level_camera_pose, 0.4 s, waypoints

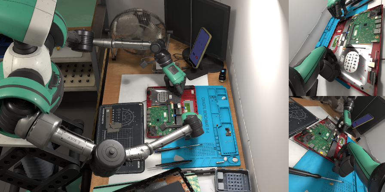R 93 1223 1098, 0 99 15, 2 -15 99, 4, tips 18 33 105, 18 61 106, 6 43 72, -10 40 64, -21 39 58. L 57 1239 1340, 1 100 0, -69 1 73, 2, tips 17 -35 106, 18 -59 108, 6 -44 74, -10 -40 66, -22 -39 60. Base. Camera 1246, -4 68 73, 100 6 0
R523806525500599515502485599004t500500500i500500500m500500500r500500500l500500500 L514810585501600500431501573002t500500500i500500500m500500500r500500500l500500500 B500500500

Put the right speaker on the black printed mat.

R528805525499600501502499600010t500496501i500503501m500500503r500500503l500500503 L514811585500600500431500573003i499497503
